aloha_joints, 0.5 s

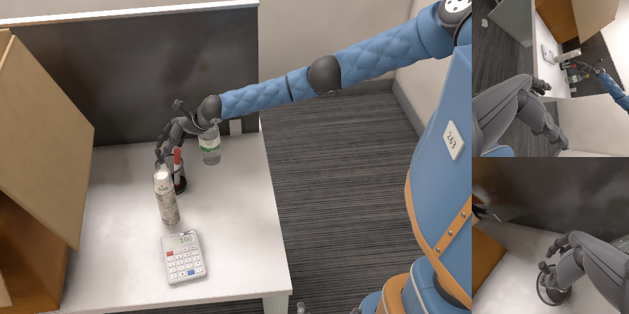R joints 48 25 -33 33 16 -34 111, 697 -454 135, 64 33 -69, 18 -94 -29, 23, tips 17 20 123, 26 73 125, 6 44 75, -13 40 67. L joints 0 8 -6 68 95 -73 3, 341 71 110, -36 -93 11, -82 37 43, 96, tips 17 13 122, 29 -106 123, 6 -107 125, -18 -107 121. Torso joints 482. Camera 530 502 1004, -3 -72 -70, -100 8 -5
[0.008, 0.148, -0.098, 1.194, 1.663, -1.273, 0.052, 1.00, 0.017, 0.013, 0.122, 0.029, -0.106, 0.123, 0.006, -0.107, 0.125, -0.018, -0.107, 0.121, 0.829, 0.442, -0.576, 0.581, 0.283, -0.596, 1.942, 0.23, 0.017, 0.020, 0.123, 0.026, 0.073, 0.125, 0.006, 0.044, 0.075, -0.013, 0.040, 0.067, 0.482]

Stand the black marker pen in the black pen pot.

[0.008, 0.148, -0.098, 1.195, 1.663, -1.273, 0.053, 1.00, 0.017, 0.013, 0.122, 0.029, -0.106, 0.124, 0.006, -0.107, 0.125, -0.018, -0.107, 0.121, 0.609, 0.672, -0.559, 1.265, 0.286, -0.975, 2.132, 0.24, 0.017, 0.020, 0.123, 0.026, 0.074, 0.125, 0.006, 0.044, 0.075, -0.013, 0.040, 0.067, 0.481]
